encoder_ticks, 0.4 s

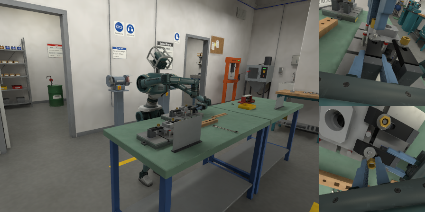R joints 103 6 -100 78 -75 84 -141, 475 30 134, 0 1 -100, -51 86 1, 16. L joints 48 42 -57 82 -42 65 -87, 474 76 75, -12 -97 -21, -99 12 0, 30. Torso joints 404. Base. Camera 1372 -1460 502, -65 73 -23, 74 67 3
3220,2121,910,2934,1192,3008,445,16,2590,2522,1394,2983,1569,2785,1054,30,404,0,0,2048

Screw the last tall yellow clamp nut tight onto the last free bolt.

3217,2133,904,2959,1186,3003,457,0,2590,2523,1394,2984,1569,2784,1055,0,404,0,0,2048
